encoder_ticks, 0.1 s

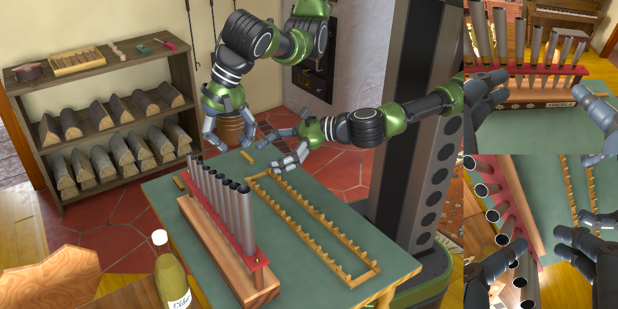R joints -42 36 79 -24 -91 -139, 560 160 298, -10 1 -99, -99 9 10, 28, tips 0 -23 145, 12 22 146, -12 22 146. L joints -5 -32 114 83 -39 14, 462 127 215, 96 -5 -28, -4 -100 6, 70, tips 0 44 146, 12 -43 147, -12 -43 147. Torso joints 629. Base. Camera 781 863 767, -24 -79 -56, -93 35 -8
1573,2460,2950,1773,1017,466,28,0,-23,145,12,22,146,-12,22,146,1997,1688,3347,2990,1606,2208,70,0,44,146,12,-43,147,-12,-43,147,629,0,0,2048

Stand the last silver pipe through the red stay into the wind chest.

done
